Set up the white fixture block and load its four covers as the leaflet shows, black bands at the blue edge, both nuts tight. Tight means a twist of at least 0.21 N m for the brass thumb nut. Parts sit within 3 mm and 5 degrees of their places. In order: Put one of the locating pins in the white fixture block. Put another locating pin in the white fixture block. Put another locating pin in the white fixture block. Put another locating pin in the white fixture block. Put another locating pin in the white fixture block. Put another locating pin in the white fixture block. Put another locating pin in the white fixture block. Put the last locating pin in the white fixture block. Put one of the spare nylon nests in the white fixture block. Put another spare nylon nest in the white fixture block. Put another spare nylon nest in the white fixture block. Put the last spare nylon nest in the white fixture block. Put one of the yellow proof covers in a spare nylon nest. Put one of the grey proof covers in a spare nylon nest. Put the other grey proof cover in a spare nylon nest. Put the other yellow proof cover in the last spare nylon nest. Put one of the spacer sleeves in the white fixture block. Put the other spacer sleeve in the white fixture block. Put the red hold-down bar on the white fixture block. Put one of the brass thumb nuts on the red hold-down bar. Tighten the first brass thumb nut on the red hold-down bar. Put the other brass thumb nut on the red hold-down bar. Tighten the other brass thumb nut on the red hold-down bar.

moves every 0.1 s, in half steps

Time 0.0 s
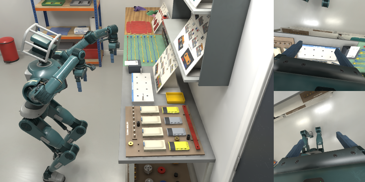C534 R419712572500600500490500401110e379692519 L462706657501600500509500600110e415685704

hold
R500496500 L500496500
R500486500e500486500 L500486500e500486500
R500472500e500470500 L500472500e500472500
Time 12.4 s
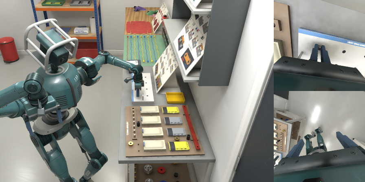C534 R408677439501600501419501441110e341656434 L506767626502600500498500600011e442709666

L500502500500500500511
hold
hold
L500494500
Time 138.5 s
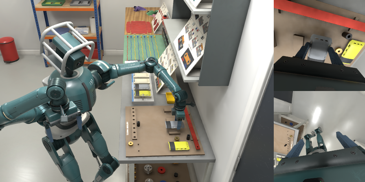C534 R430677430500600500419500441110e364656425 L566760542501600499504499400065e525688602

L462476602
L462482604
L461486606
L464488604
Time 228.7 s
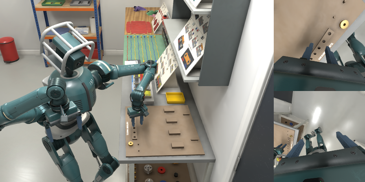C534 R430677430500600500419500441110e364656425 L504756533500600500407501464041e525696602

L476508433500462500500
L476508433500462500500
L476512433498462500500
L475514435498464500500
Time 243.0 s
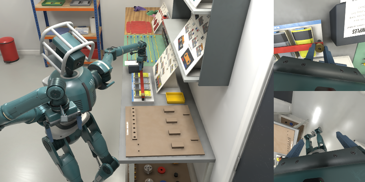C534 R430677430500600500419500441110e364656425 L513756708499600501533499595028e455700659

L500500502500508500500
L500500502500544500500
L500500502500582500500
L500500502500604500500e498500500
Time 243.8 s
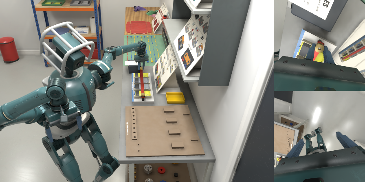C534 R430677429500600500419501441110e364656425 L512757707500600501596500527027e455698660

L502500504502610502500
L504500504500610500500
L504500504500612502500
L504500504500612502500e506500499
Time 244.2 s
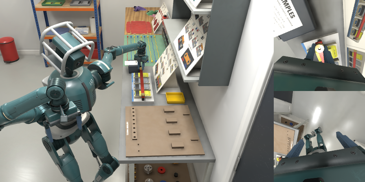C534 R430677429500600500419501441110e364656425 L512757707500600501582501443027e455698660

L504500502502612500500
L504500502502610500500
L506500503500610500500e500500498
L506500503500610500500
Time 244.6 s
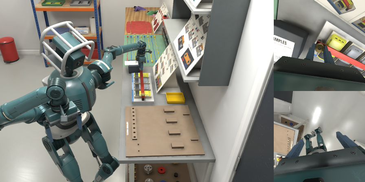C534 R430677430500600500419500441110e364656425 L512757708499600501519501402027e455698660

L506500503500610500500
L506502501500612500500
L506502501500610500500e500502498
L506502501500612500500
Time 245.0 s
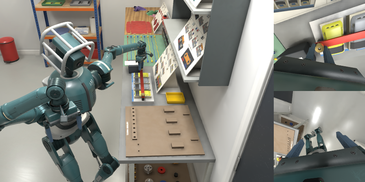C534 R430677430500600500419501441110e364657425 L512757708500600501453501412027e455698660

L504502498500612502500
L504502498500610502500e502504498
L504502498500610502500
L504502498500610502500
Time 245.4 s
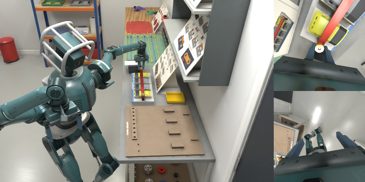C534 R430677430500600500419500441110e364656425 L512757708500600501404500471027e455698660

L502502498500610502500
L502502498500610502500e500502500
L502502498500604502500
L502502498500568502500
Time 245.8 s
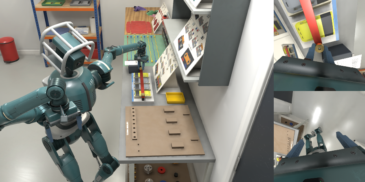C534 R430677430500600501419501441110e364657425 L513757708501600501416500554027e455698660

hold
hold
L500502498500500502500
L500502498500500502514
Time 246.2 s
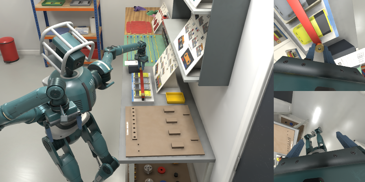C534 R430677430500600500419500441110e364656425 L513757708501600501423500563027e455697660

L500500498500500502510
hold
L500500500
L500500502500492500500
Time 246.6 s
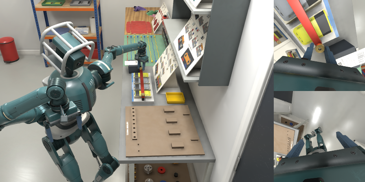C534 R430677430500600500419500441110e364656425 L513757708500600501423499563037e455697660

L500500502500456500500
L500500500500416498500e502504502
L500500498500396498500
L500500500500390498500
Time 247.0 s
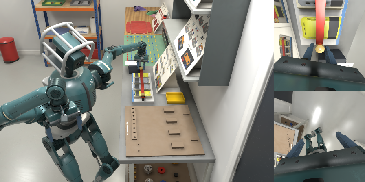C534 R430677430500600500419500441110e364656425 L513757708500600501402500520037e455698660

L500500500500390500500e500504498
L500500500500390498500
L500500500500390498500
L498500502500390498500
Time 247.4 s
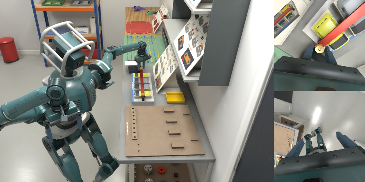C534 R430677430500600500419500441110e364656425 L513757708500600501423501436037e455698660

L500500500500390498500e498502500
L500500500500390498500
L500500500500390498500
L500500500500390500500e500504498
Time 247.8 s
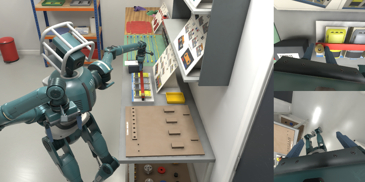C534 R430677430500600500419500441110e364657425 L513757708500600501491501400037e455697660

L500500500500392500500
L502500500500390498500
L500500500500390498500e500504500
L500500500500390498500
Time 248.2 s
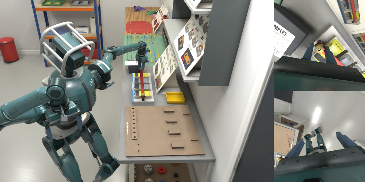C534 R430677430500600500419500441110e364656425 L513757708500600501564501423037e455698660

L500500500500390498500
L500500500500390498500
L500500500500390498500e498504500
L500500500500390500500
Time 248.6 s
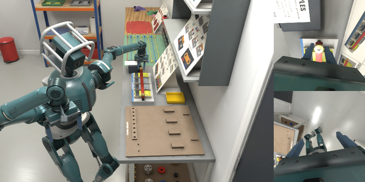C534 R430677430500600500419500441110e364656425 L513757708500600501600500490037e455698660

L500500500500390500500
L500500500500390498500e498504500
L500500500500390498500
L500500500500390498500
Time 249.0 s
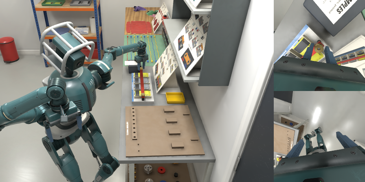C534 R430677430500600500419500441110e364657425 L513757708500600501577499564037e455699660

L500500500500392500500e500504498
L500500500500390498500
L500500500500390498500
L498500500500398500500e502502500
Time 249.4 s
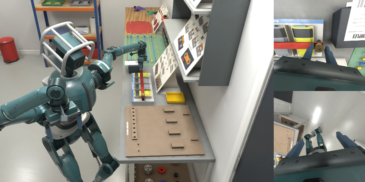C534 R430677430500600500419500441110e364656425 L513757708500600502510498599037e455699660

L500500500500434500500
L502500500500474500500
L500500500
L500500500500500500463
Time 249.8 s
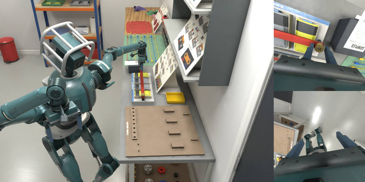C534 R430677430500600500419500441110e364657425 L513757708499600501490498599037e455700659

hold
L500500500
hold
L500500500500508500500
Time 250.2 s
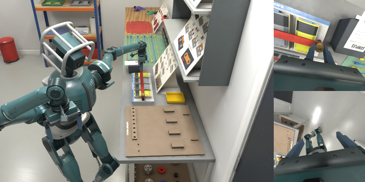C534 R430677430500600500419500441110e364656425 L513757708499600501490499600027e455700659

L500500500500544500500
L500500500500584500500
L500500502500604502500e498500498
L500500502500610502500
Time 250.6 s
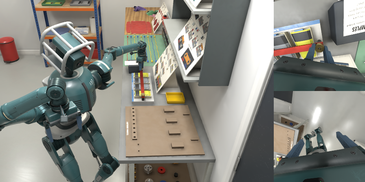C534 R430677429500600500419500441110e364656425 L513757707500600501547499588027e455699659

L500500502500610502500
L500500502500610502500
L500500504500608502500e500502498
L502500504500610502500
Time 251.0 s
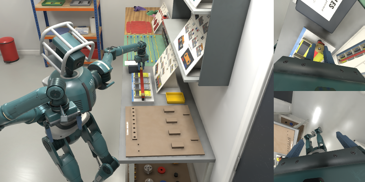C534 R430677429500600500419501441110e364656425 L512757707500600501596500530027e455699660

L502500504502610502500
L502500504502610502500
L502500504502610500500e502500502
L504500504502610500500
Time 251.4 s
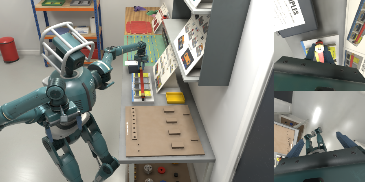C534 R430677429500600500419501441110e364657425 L512757707500600501588500453027e455698660

L504500504502610502500
L504500504502610502500e502500498
L506502503502610500500
L506502503500610500500
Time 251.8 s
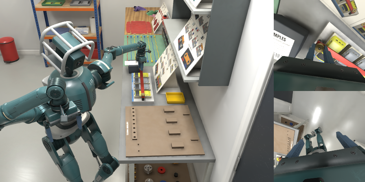C534 R430677430500600500419500441110e364656425 L512757708500600501529501404027e455698660

L506502503500610500500
L506502503502610500500e500500500
L506502501502610500500
L506502501500610502500e504504498
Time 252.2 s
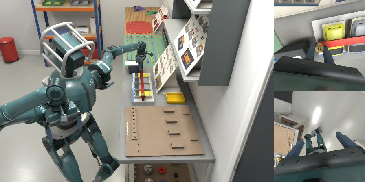C534 R430677430500600500419501441110e364657425 L512757708500600501453501412027e455698660

L506502501500610502500
L506502499500610500500
L504502498500610500500e498500500
L504502498500612502500
